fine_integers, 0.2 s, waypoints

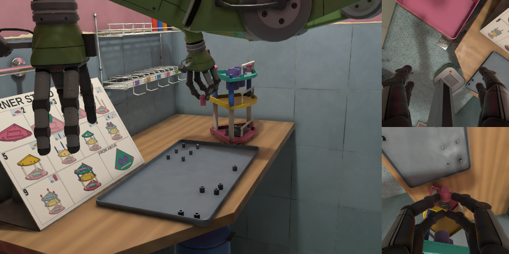R 590 -211 190, 1 -29 -96, 100 -1 1, 18, tips 18 -15 146, 18 18 146, -18 7 143, -18 -7 143. L 330 451 270, 0 0 -100, 71 -70 0, 126, tips 18 74 147, 18 -74 147, -18 -74 147, -18 74 147. Base. Camera -141 731 409, 63 -73 -27, -77 -64 -4
58992,-21124,19049,20692,20461,-2981,1794,1847,-1547,14615,1842,1847,14644,-1842,733,14256,-1842,-660,14300,32969,45149,26952,28934,12173,8,12610,1842,7400,14657,1842,-7406,14655,-1842,-7406,14655,-1842,7408,14654,0,0,0

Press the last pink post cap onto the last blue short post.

58583,-22051,23876,18982,21894,-2847,332,1846,-665,14282,1842,462,14187,-1842,543,14161,-1842,-533,14177,33047,45063,26933,28944,12175,24,12610,1842,7400,14657,1842,-7409,14653,-1842,-7409,14653,-1842,7408,14653,-16,-14,-2
